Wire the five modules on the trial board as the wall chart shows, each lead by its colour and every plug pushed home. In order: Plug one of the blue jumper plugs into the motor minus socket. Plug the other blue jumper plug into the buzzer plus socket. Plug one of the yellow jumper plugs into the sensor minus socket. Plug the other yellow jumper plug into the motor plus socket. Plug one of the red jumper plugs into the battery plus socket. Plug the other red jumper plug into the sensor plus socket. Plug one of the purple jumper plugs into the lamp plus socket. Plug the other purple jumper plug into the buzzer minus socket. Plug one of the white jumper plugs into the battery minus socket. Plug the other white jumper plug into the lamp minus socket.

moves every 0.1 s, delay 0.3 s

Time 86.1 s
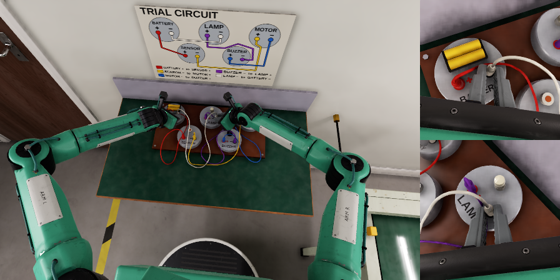C565 R506751391447576538558500581011e597683306 L462748396538575553581500441011e375671314

R500498498 L501498499
R501498498500501499500
hold
hold
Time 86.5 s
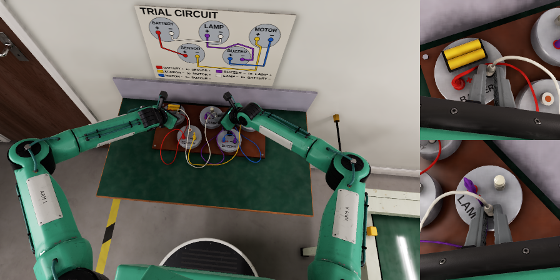C565 R506751391447576537558500581011e597682306 L462748396538576552581500441011e374671313

hold
hold
R501498498500500500514 L501498499500500500515
R501498498500500500513 L501498499500500500513
hold
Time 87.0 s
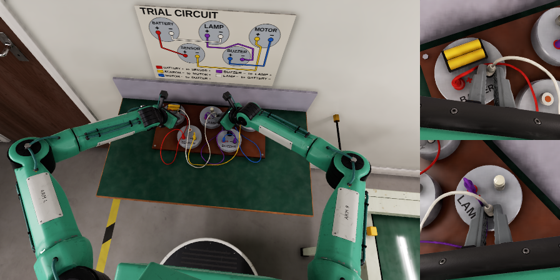C565 R506751391448577538559500581011e597682307 L462748396538577552581500441011e375670314

R500499499
R501497498 L498497497
R504493496 L497493495
R509484493e509492498 L494484491
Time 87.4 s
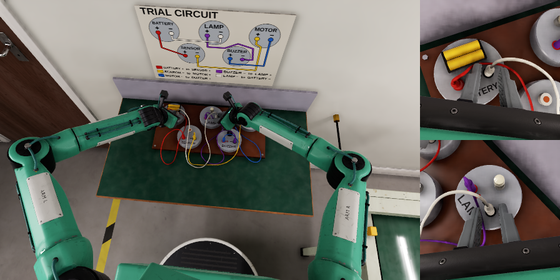C565 R506750391448577538559500581024e597681307 L462748396538577552581500441024e375670314

R513474490e516483496 L492474486
R515464488 L490464484e483480489
R516457487 L490458483e483478488
R517453487500499500540 L489454483500500500540e482477486
